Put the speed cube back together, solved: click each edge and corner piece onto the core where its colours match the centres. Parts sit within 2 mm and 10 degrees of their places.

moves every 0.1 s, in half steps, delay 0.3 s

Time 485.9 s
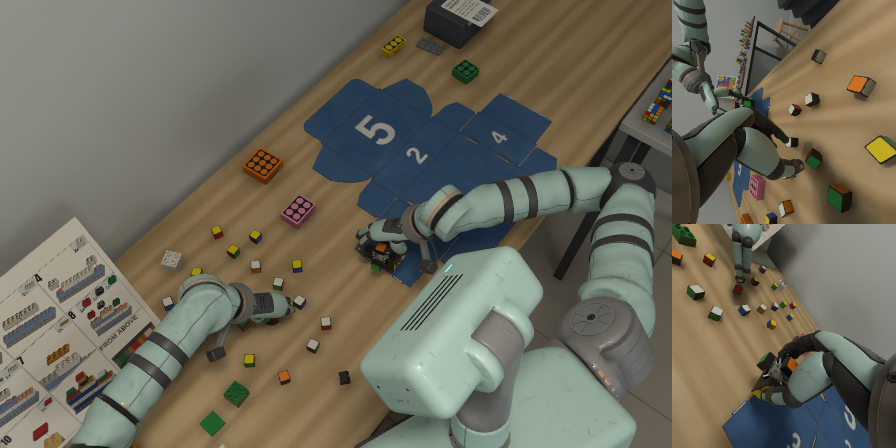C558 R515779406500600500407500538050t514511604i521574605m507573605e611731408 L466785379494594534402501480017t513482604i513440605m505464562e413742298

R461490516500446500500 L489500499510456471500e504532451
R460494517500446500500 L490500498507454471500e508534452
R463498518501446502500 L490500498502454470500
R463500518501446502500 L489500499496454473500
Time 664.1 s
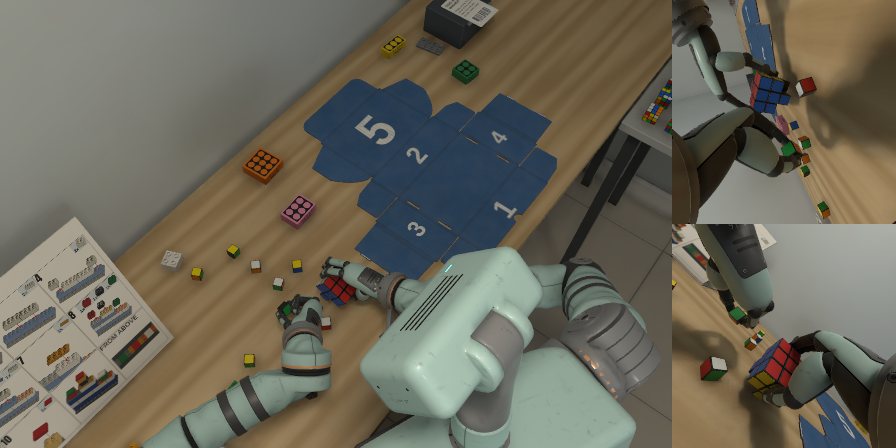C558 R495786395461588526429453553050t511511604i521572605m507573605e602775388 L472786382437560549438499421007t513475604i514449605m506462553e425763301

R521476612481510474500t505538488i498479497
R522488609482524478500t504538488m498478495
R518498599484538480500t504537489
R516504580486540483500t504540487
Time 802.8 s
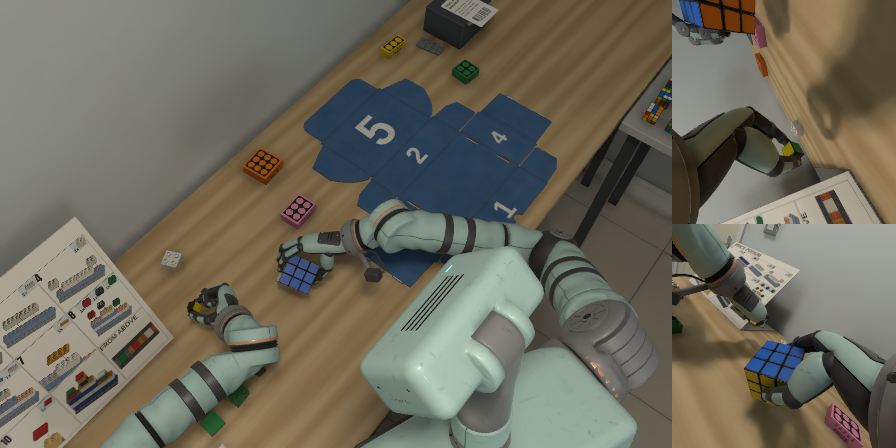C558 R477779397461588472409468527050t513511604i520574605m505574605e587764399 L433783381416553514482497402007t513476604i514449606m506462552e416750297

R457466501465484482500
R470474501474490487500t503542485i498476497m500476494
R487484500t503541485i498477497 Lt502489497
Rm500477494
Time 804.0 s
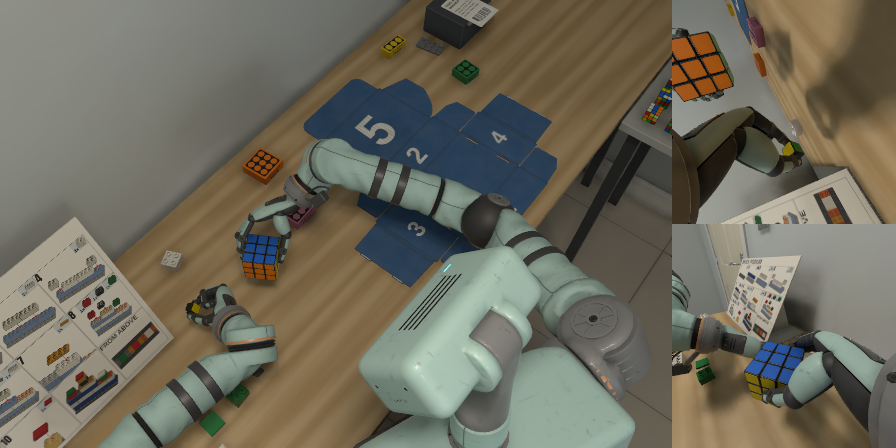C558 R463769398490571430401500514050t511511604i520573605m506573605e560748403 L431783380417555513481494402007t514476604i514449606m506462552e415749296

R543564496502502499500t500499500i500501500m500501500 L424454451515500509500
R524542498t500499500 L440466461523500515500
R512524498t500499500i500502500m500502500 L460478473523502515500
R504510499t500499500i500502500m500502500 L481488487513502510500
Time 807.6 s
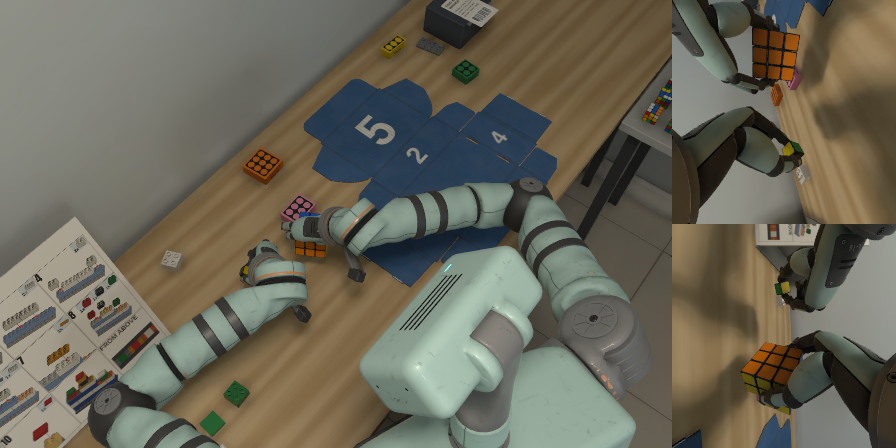C558 R484771415507589545401501513050t513508605i520570605m506570605e575742409 L458776396438578509482497402007t514476604i514449606m506462552e424742320

R532526590542502494500t502536491i498481497 L537554524510494525500t501492498i500508498
R524528568541500493500t503537490i499480497 L519544513506496513500t500497499i500503499
R515522544532500495500t504544485i498476495m499477493 L508532504504498505500t500501500i500499500
R508512519519500498500t504546484i498475495m499476493 L505518496t500501500i501499500
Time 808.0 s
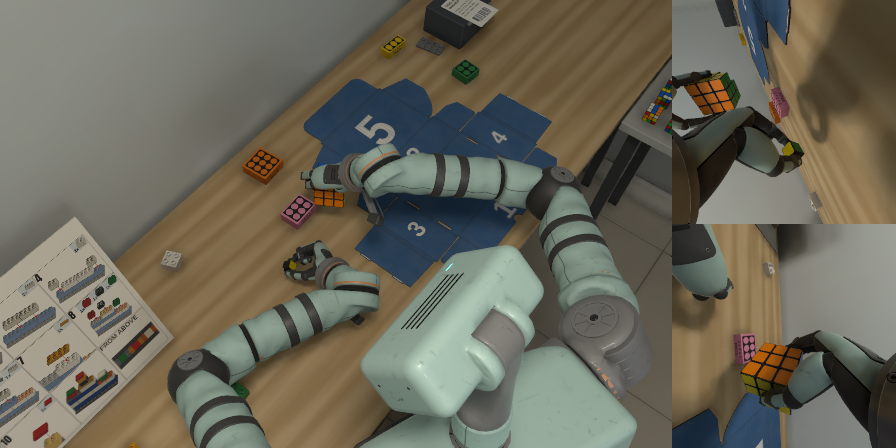C558 R492768440507585552401500514050t512508605i520570605m506571605e585739410 L475789406418556512484498401007t514476604i514449606m506462552e446753336

Rt504547482i498474494m499475492 L506510495t500502500i500498500
L505504496t500502500i500498500
Lt500506500i500493500m500500502
Rt505546483 Li500492500m500501505
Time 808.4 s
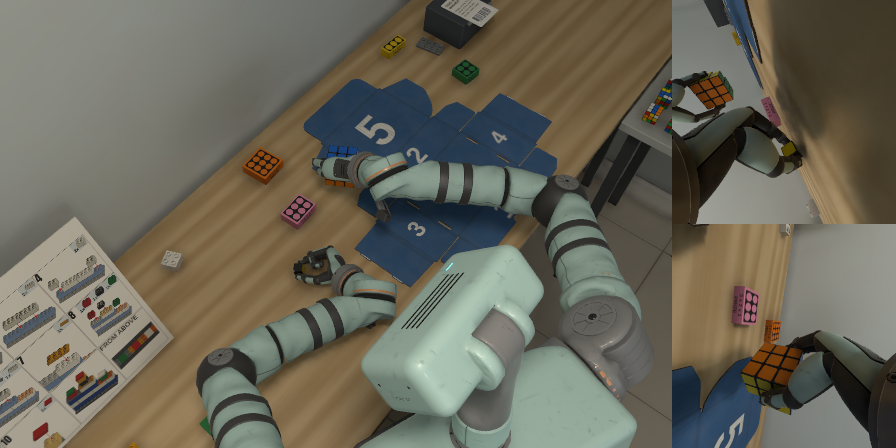C558 R496773452509571569401500514050t513508605i520570605m506570605e588743409 L478797408414550512487500401010t513477604i513448606m506462552e454757337

Rt505545484i498475495m499476493 Lt500504500m500502506
Rt504543486i498477495m499477493 Li499497499m499501506
Rt504541488i498478496m499479494 Lm499500505
R497496497t503539489i498479496 L497498497
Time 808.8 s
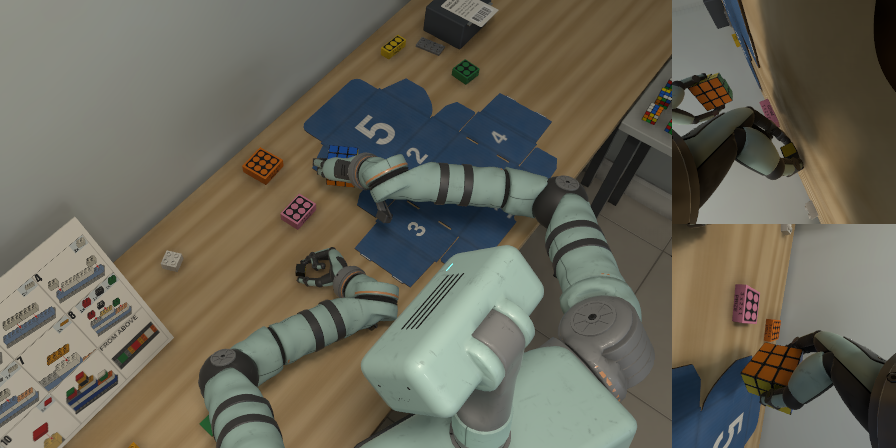C558 R496773452509571570401500514050t512508604i520570605m506570605e588743409 L479798408414550512486500401016t513481604i513442606m506462554e454758337

Rt503538490i498480497m499480495 L496498495
R497496497t503537490 Lm500500502
Rm499481495
Rt504540488i498479496m499479494
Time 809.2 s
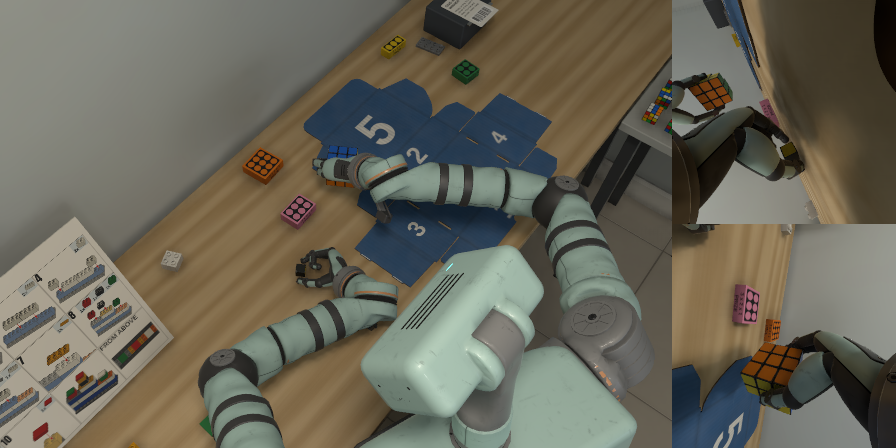C558 R496773452509571570401500514050t512508605i520570605m506570605e588743409 L478798408414550512486500401019t513483604i513439605m505463561e454758337

Rt504544485i498476495m499477493
Rt505546483i498475494m499476492 L500496497
L502492496
Ri498475495m499476493 L505478496
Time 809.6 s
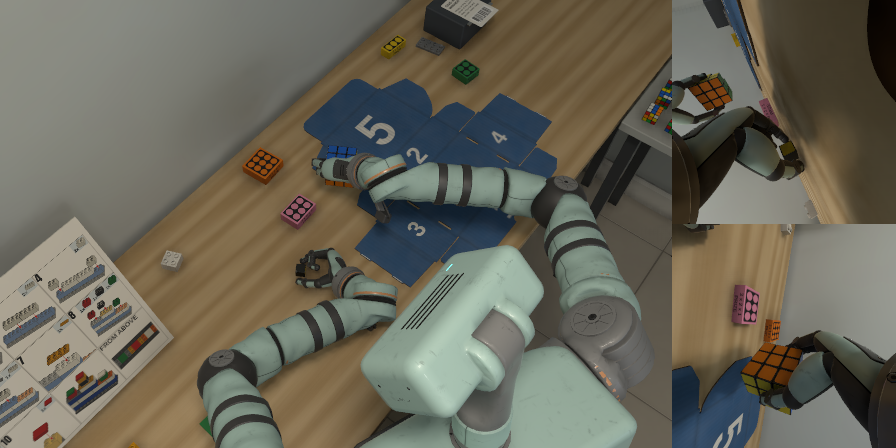C558 R496773452510571570401500514050t513508605i520570605m506570605e587743409 L478798407414550512486500401019t513483604i513439605m505464562e454758337

Rt504546484 L508460494500500497500t500499500
R493496485t504545484i498476495m499477493 L493444485499500486500e471482496
R480498462t504544486 L464434472496500473500e434472479
R463502435t504541487i498478496m499479494 L436432459495500463500e408470456
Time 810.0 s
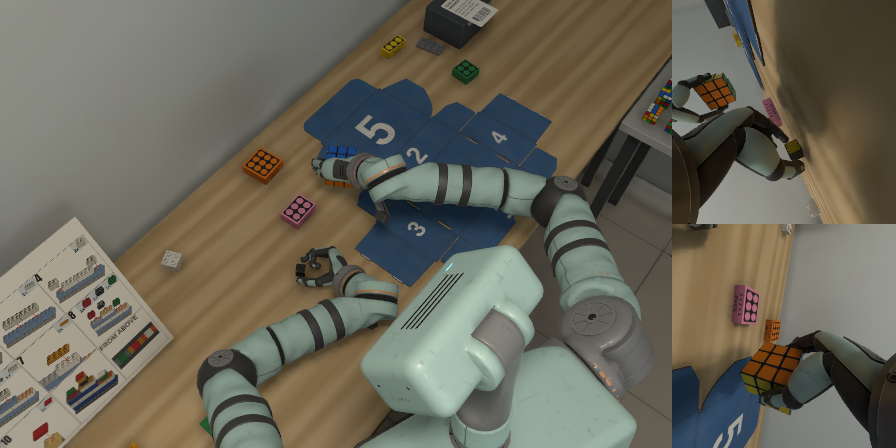C558 R496774452509571570401500514050t513508605i520570605m506570605e587743409 L479795407414550512486500401019t513483604i513439605m505464562e454758337

R447506409t503540488i498479496 L416436450494498458500e395466438
R438510396t503539489m499480495 L405446446495498465500e398462423
R437512391t503540488 L399458443497500477500e409460414
R440518392 L400474440498500494500e424466410
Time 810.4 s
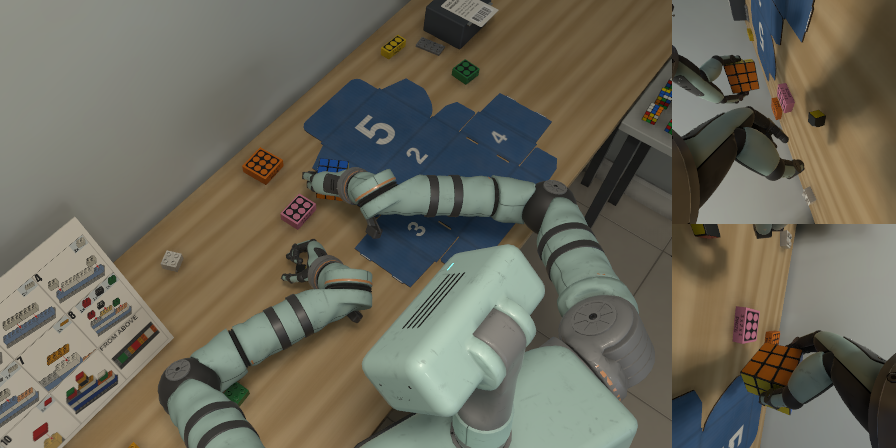C558 R490774442509571570401500514050t513508605i520570605m506570605e583745408 L470782401428569510486500401018t513482604i513439605m505464562e441753332

R443524395 L401494442502498512500e441474412
R443526399t503542487i498478496m499479494 L406510445504498527500
R446526405 L412526446504498540500
R459522425e444518463 L428530453504500543500
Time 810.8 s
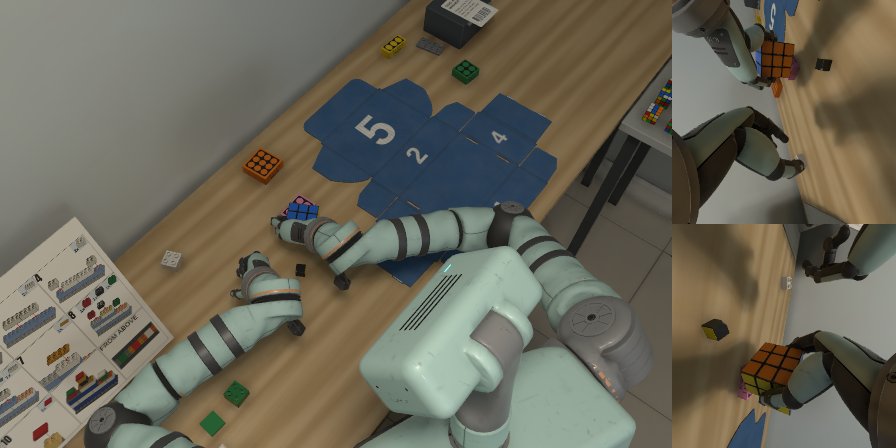C558 R476779418510571570401500514050t513508605i520570605m505570605e568753403 L448776388437577509486500401018t513482604i513439605m505464562e420745313

R475512453 L449526466503500536500
R488504476 L469516481503498523500
R498500488
Rt503543486i499477496m500478494 L502498499500500503500
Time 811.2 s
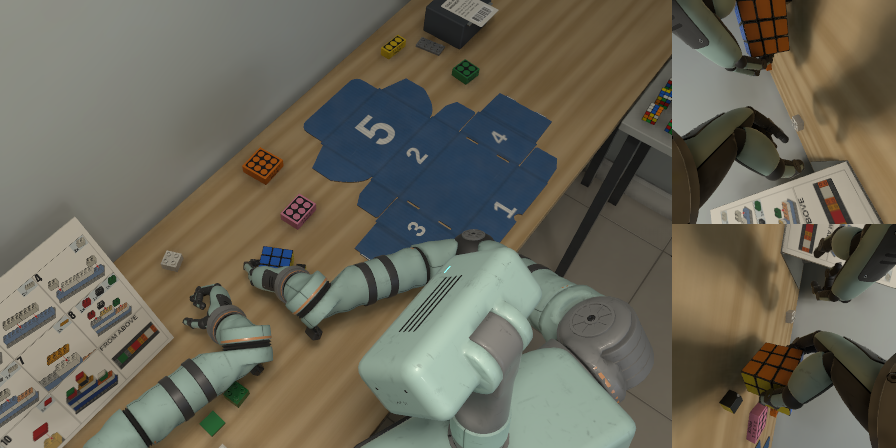C558 R465785400510571570401500514050t513508605i519570605m505570605e554760393 L430781377418556512486500401018t513482604i513439605m505464562e413744296

hold
R502496499
hold
hold
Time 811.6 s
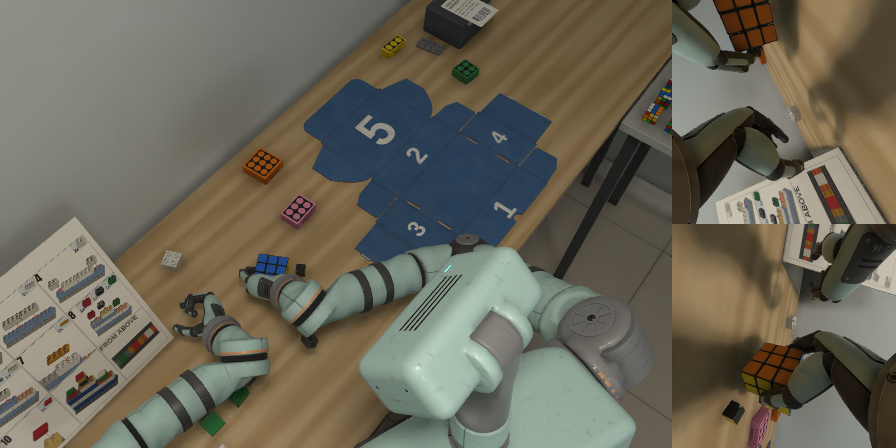C558 R464785397510571570401500514050t513508605i519570605m505570605e551761391 L427782376414550512486500401018t513482604i513439605m505464562e413745293

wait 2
R506496501t502542487 L506494501
R507496502
L506496501
hold
